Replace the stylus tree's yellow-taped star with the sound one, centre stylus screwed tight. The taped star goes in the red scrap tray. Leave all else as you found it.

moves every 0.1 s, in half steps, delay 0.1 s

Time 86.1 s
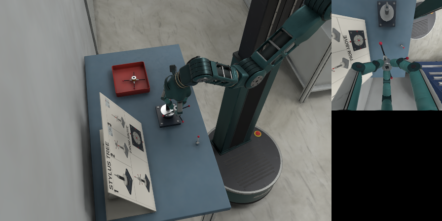C554 R512745437500600500593500463018t500483652i515509652m485509652e579721456

R480522607500516500500i481487488m518488489
R480526607500516500500i481487488m518488489
R479530603500516500500i481487488m518488488
R482538595502514500500i481487489m518488489
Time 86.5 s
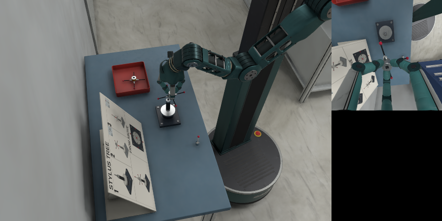C554 R507750459500600499588500453018t500483652i515509652m485509652e578725467

R487544578502514500500i481487488m518488489
R490546553500510500500i481487488m518488489
R495542529500508500500i481487488m518488489
R499532510i481487488m518488489
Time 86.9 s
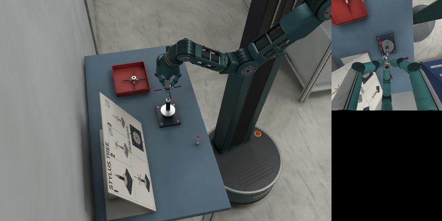C554 R505760471501600499584499446018t500483652i515509652m485509652e580727473

R500520500i481487488m518488489
Ri481487488m518488489
Ri481487488m518488489
R500498500500500502500i481487488m518488489
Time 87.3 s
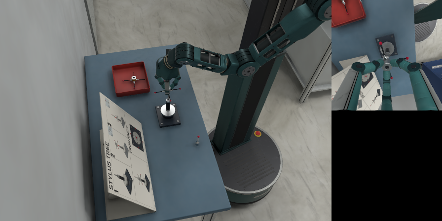C554 R505762471501600500584499445018t500483652i515509652m485509652e580728473

Ri481487488m518488489
Ri481487488m518488489
R502502500i481487488m518488489
R504506498500502500500i481487488m518488489
R504510496i481487488m518488489
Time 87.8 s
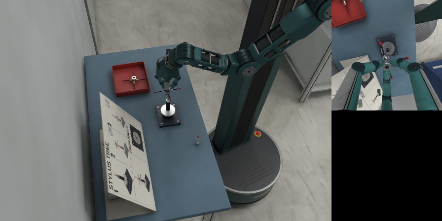C554 R505763471500600500584500445018t500483652i515509652m485509652e581728473

R504512496i481487488m518488489
R502516498i481487488m518488489
R502520498i481487488m518488489
R500526500i481487488m518488489
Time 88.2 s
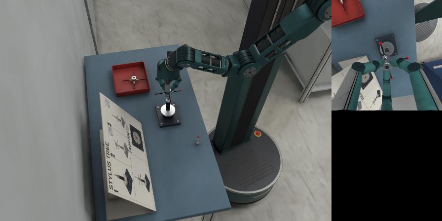C554 R506766471500600500583500444018t500483652i515509652m485509652e582729473

R500534500i481486488m518487489
R500534502i481486488m518487489
R502528500i481486488m518487489
R500520500i481486488m518487489
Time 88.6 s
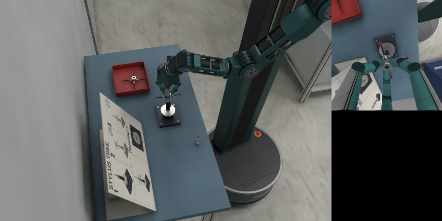C554 R506773471500600500583500444018t500483652i515509652m485509652e583730474

R500516500i481486488m518487489
R500510500i481486488m518487489
Ri481486488m518487489
Ri481486488m518487489
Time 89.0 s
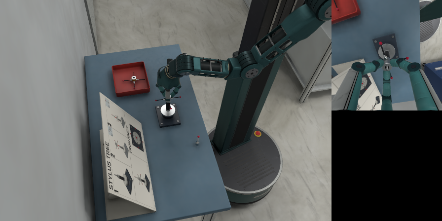C554 R506776471500600500583500444018t500483652i515509652m485509652e584731474

Ri481486488m518487489
Ri481486488m518487489
R498502500t500509496i489492494m510493495
Rt500501500i499499500m501499500
Rt500499500i501500500m499500500
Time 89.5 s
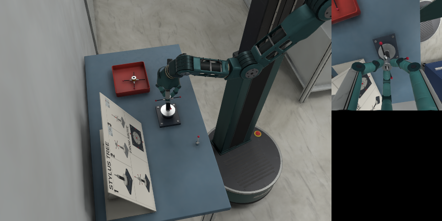C554 R506776471500600500583500444019t500483652i516509652m484509652e584731474

R500502500t500499500i501501500m499501500
Rt500498499i502501499m498501499
Rt500498500i502501500m498501500
Rt500492500i507504500m493504500
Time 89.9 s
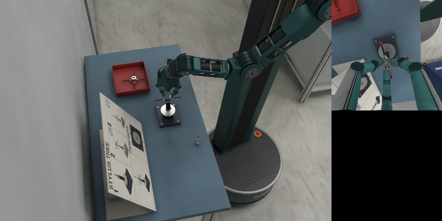C554 R506776471500600500583500444024t500480652i518510652m483510652e584731474

Rt500491500i509505500m490506500
Ri509505500m492505500
Rt500497500i503502500m497502500
R500494500
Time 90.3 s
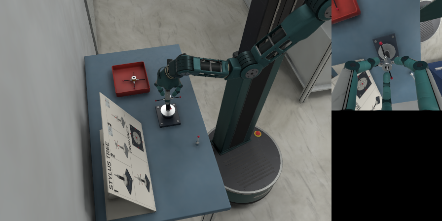C554 R506776471500600500583500444043t500471652i526515652m474515652e584731474

R500482500
R500468500
R502458496
R508460485
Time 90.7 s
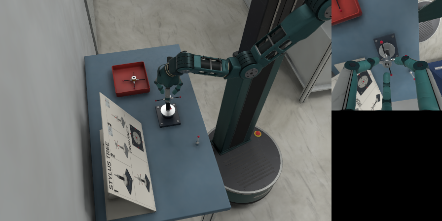C554 R506770470500600500583500444042t500471652i525515652m475515652e583730473

R522476463500496498500
R538494441502494498500
R550512424502492500500
R559524415500492500500
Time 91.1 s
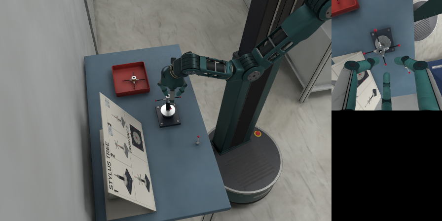C554 R512768459500600501585500448042t500471652i525515652m475515652e587732468

R563534418500492500500
R566540424500492500500
R568546428500492498500
R565548434498492498500
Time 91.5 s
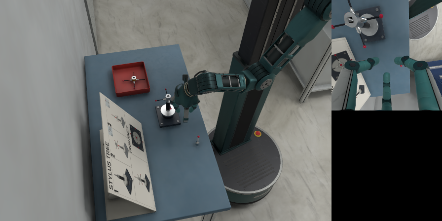C554 R526776443500600501588501453042t500471652i525515652m475515652e598738464

R560548445498492500500
R551546456500492500500
R539542470
R524536481
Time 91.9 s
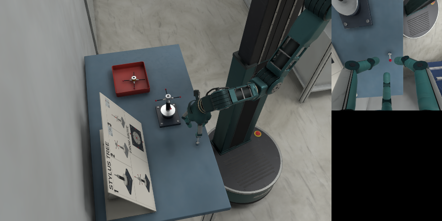C554 R537786433500600501590501457042t500471652i525515652m475515652e606741462

R509526493498498500500
R502516498
R500508502
hold
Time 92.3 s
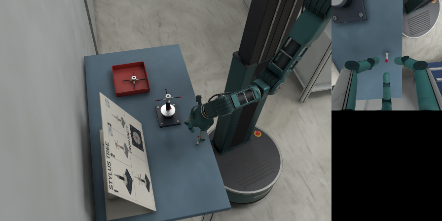C554 R538790432500600500591500458042t500471652i525515652m475515652e608742463

R500500500
hold
R500504500
R500516500t500504499i495497499m505497499
R500536502t500501500i499500500m501500500
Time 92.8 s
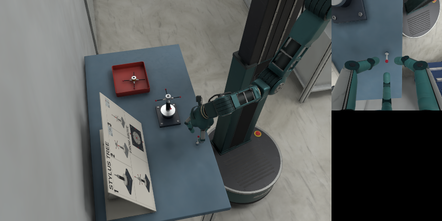C554 R538790432500600500591500458041t500471652i525515652m475515652e608742463

R500558502500500498500t500503499i497498499m503498499
R500568500t500508497i490494496m510494496
R500564500t500501500i499500500m501499500
R500550500t500505499i493496498m507496498
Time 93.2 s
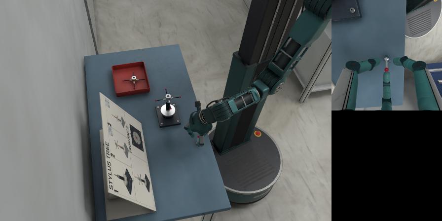C554 R539801432501600500591499458032t500476651i521512651m479512651e608742463

R500532500t500495502i505503503m495503503
R500518500
hold
hold
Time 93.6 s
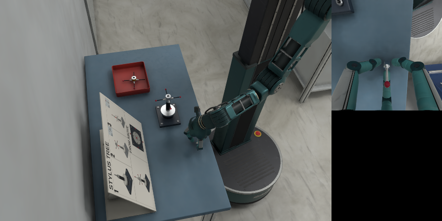C554 R538809432501600500591499458034t500474652i521512652m479512652e607742463

Rt500501500i498499500m502499500
Rt500507500i493496500m507496500
Rt500511500i490494500m510494500
Rt500511500i495497500m505497500
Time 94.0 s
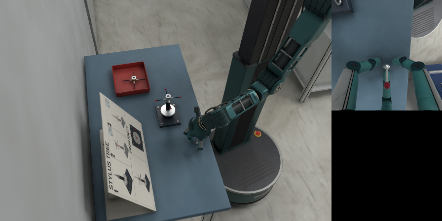C554 R538809432501600500591499458027t500477652i519511653m481511653e607742463

Rt500505500i495497499m505497499
Rt500501500
Rt500505497i490494495m510494495
Rt500511495i485491492m515491492
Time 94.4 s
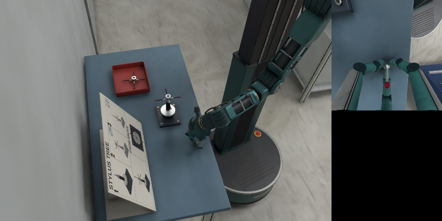C554 R538809432501600500591499458014t500484652i513508652m487508652e607742463

Rt500509496i488493494m513493494
R500500500t500509495i487493492m514492492
Rt500509495
Rt500510495i486492492m515492491
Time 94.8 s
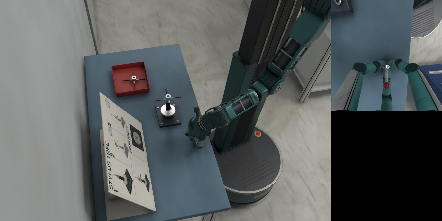C554 R538809432501600500591499458011t500486651i511507651m488507652e607742463

hold
Ri486492492m515491491
R500490500m516491490
R500478500t500511495i485491491
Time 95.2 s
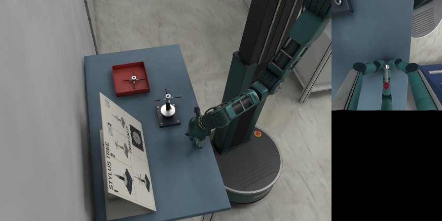C554 R538809432501600500591499458010t500486651i511507651m488507652e607742463

R496456504500496500500m516490490
R491438511502492500500t500512494
R479422525502490500500i484491490m517490489
R470418536500488500500t500513493i483490489m518489488
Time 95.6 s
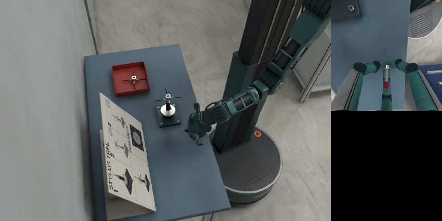C554 R537798434500600501592500461010t500486651i511506651m488507652e607742464

R461420545500488500500i482489489m519489488
R455426551500488500500
R450432556500488500500
R448436560500486500500
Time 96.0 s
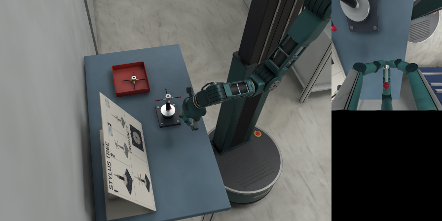C554 R530784442500600500595500469010t500486651i511506651m488507652e603741467

R447440562500486500500
R445444563500488500500
R445450565500488500500
R447456562502488500500
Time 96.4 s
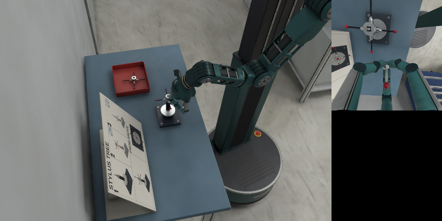C554 R519771455500600500598500478010t500486651i511506652m488507652e594737470

R450464558502490500500
R457474549500492500500
R470490536500494500500
R480504522500496502500
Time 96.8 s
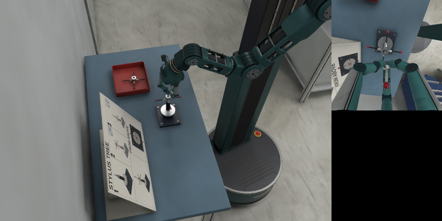C554 R507763468501600501599499486010t500486651i511506652m488507652e584731476

R491514511
R496516504
R500510500m519488487
hold
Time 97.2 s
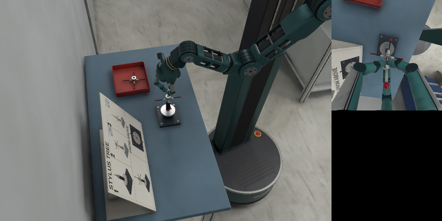C554 R505766470500600501599500487010t500486651i511506652m488507652e584731477

hold
hold
R502504502498498500500
R504508504
R504512504i482489488m519488487
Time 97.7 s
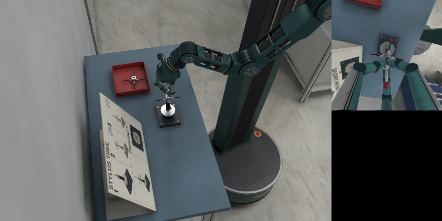C554 R505766470500600500599500488010t500486651i511506652m488507652e584732477

R502512502i482489488m519488487
R500514500500500498500i482489488m519488487
R500514500i482489488m519488487
R500512500i482489488m519488487
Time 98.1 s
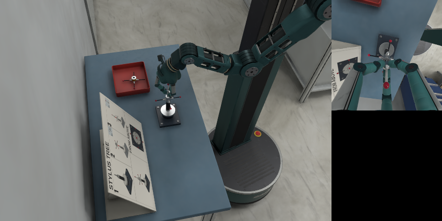C554 R506769471501600500599499488010t500486651i511506651m488507652e585732477

R500512500i482489488m519488487
Ri482489488m519487487
Ri483489488m519487487
Ri483489488m519487487
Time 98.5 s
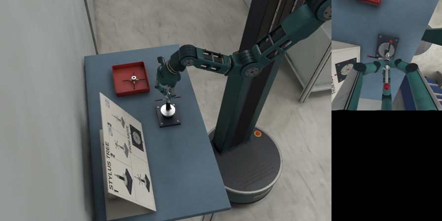C554 R506771471500600500599500488010t500486651i511506651m488507652e586733477

Rm519487487
R500502500500508500500i483489489m519487487
R500502500500546500500i483489489m519487487
R500504500500588500500i483489489m519487487
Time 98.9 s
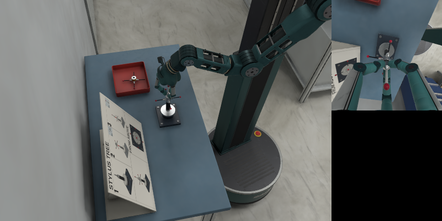C554 R506771471500600500598500483010t500486651i511506651m488507652e585732476

R500504498500610500500m519487487
R498502498500614500500i483489489m519487487
R498502498502616498500m519487487
R498502498502616498500i483489489m519487487
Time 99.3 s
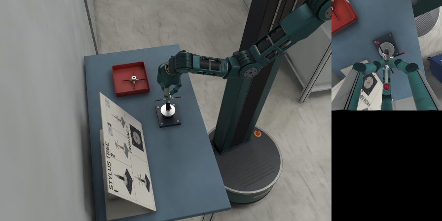C554 R506771471500600499558499419010t500486651i511506651m488507652e578725471

R498500500502616500500i483489489m519487487
R498500500502610500500t500510495i487492492m514490491
R498498500502572500500t500503499i495497498m505496498
R498498502500524500500t500499500i501500500m499500500
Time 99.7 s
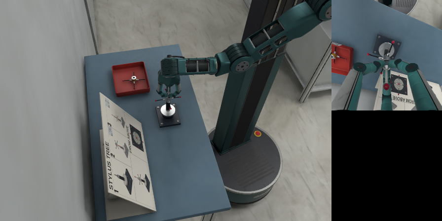C554 R506771470499600500484500401010t500486651i511506651m488507652e567711468

R498498500498462498500t500499500m499501500
R498498500500414498500t500498499i501501499m499501499
R502500500500392500500t500498499i501500499m498501499
R502500502500388502500t500494500i505503499m494503500
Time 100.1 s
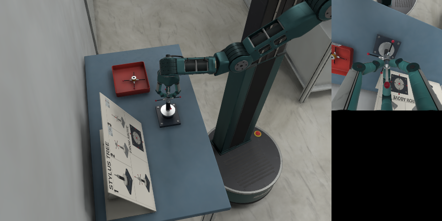C554 R506770470501600499509499400015t500484652i514508652m487507652e571717469

R502500502500386502500t500494501i507504500m493504501
R500500502500386500500t500501501i500500501m501500501
R500500502500388500500t500503501i498499501m503498501
R500500502500394500500t500504501
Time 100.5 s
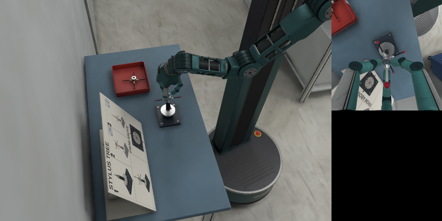C554 R506770470501600500579499439026t500479652i519511652m482510652e582729473

R500500500500430502500t500505500i496498500m504498500
R500500502500470502500i496498500
R502500500498492500500t500503499i497498499m504498498
R502500500498504498500t500506497i492495496m510494495
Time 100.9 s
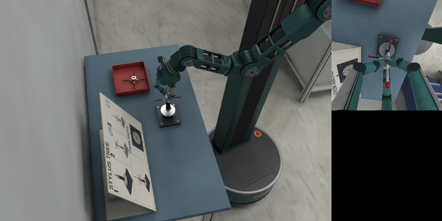C554 R506770471500600500599500486015t500485652i514508652m486508653e586733477

R502502500500544498500t500510494i487492491m515491491
R500500500500588500500i487493492m514492492
R500500500500610500500t500510495m514492492
R500500500502614500500t500511495i486492492m515491491
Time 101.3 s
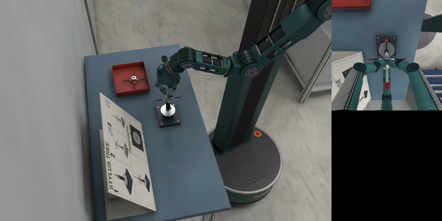C554 R506771471500600499586499448011t500487651i512507651m488507652e582730473

R500500500502616500500t500513493i484491490m517490489
R500498500502616500500t500514493i483490490m518489489
R500498500500614500500i484490490
R500498500500606500500t500510495i488492493m514492492
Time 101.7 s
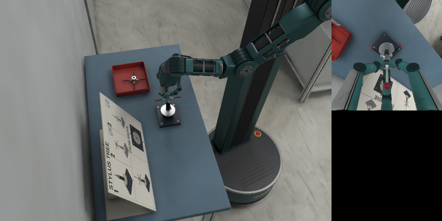C554 R506771471500600499529499404010t500487651i512507651m488507652e575721469

R500498500502570500500t500504499i496497498m505497498
R500498500502522500500t500499500i501500500m499500500
R500500500500462500500t500499500m499501500
R500500500498414500500t500498499i501501499m498501499
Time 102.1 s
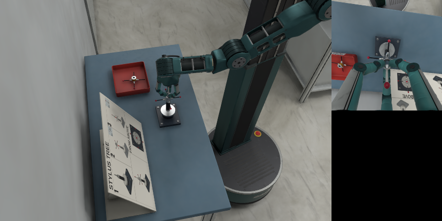C554 R506770471500600500482500402013t500485652i513508652m487507652e568713468

R502500500498390500500t500498499i501501499
R502500500500386500500t500494500i505503500m494503500
R500500502500386500500t500493501i506503501m494504501
R500500502500386500500t500501501i500500501m501499501
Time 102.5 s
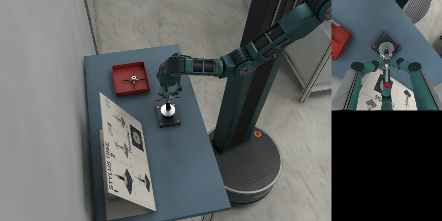C554 R506770470501600499556499417021t500481651i516509651m484509652e580727471

R500500502500386502500t500503501i498499501m503498501
R500500502500394502500t500504500
R500500502500430502500t500505500i496498500m504498500
R500500502500470500500i496498500
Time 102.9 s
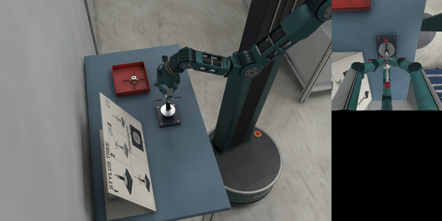C554 R506770471500600500598500480019t500482652i516509652m486508653e585732477

R502500500500492500500t500502499i497498499m504498498
R500500500500504500500t500506497i492495496m510494495
R502502500498544500500t500510495i487493492m515491491
R502500500498588500500m514492492
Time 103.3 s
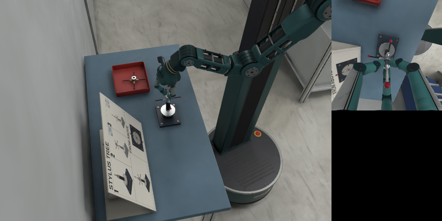C554 R506770470500600500599500486013t500486652i513508652m487507652e586733477

R500500500500610500500t500510495i487493492m514492491
R500500500502614498500t500511494i486492491m516491490
R500500500502616500500t500513493i484491490m518489488
R500500500502616500500
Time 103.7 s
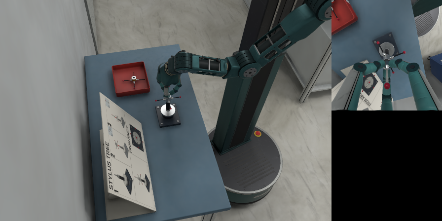C554 R506771471500600499566499425010t500487651i512507651m488507652e580727472

R500498500500614500500i484490490
R500498500500606500500t500510495i487492493m514492492
R500498500502570500500t500503499i496497498m505497498
R500498500500522500500t500499500i501500500m499500500
